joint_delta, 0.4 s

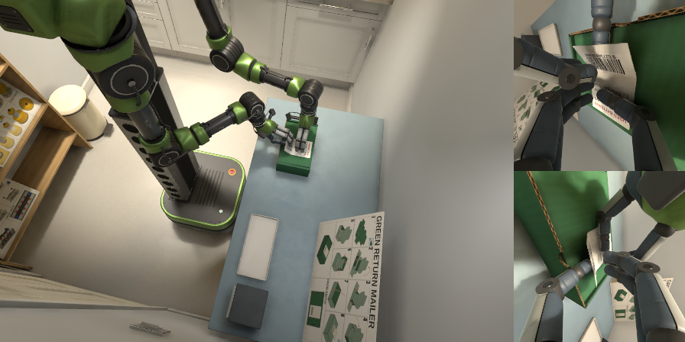R joints -46 -7 99 -14 -81 52, 466 3 1000, 84 -9 -53, 52 -5 85, 14, tips 0 -17 145, 12 14 146, -12 14 146. L joints -14 10 82 4 -86 -81, 521 0 984, 0 -71 -70, 13 69 -71, 4, tips 0 5 141, 12 -16 147, -12 -16 146. Torso joints 836. Base. Camera 475 -634 2105, -8 40 -91, 98 22 1

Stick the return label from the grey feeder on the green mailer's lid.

R465471532494489533509t500494500i500503500m500503500 L498499487507512500531t500532509i500500500m500501500 T499 B500500500
